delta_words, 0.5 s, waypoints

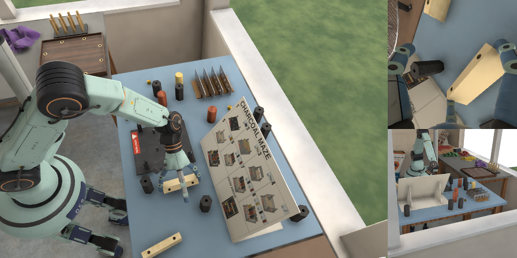R -30 864 307, 19 74 -65, -22 67 71, 142, tips 0 -77 147, 74 38 145, -74 38 145. Base. Camera 932, 1 84 55, 100 -1 0

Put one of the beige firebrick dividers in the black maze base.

R right 2 up 15 near 8 tipnear 22 tipright 7 close 10t500500500i486497504m513497505
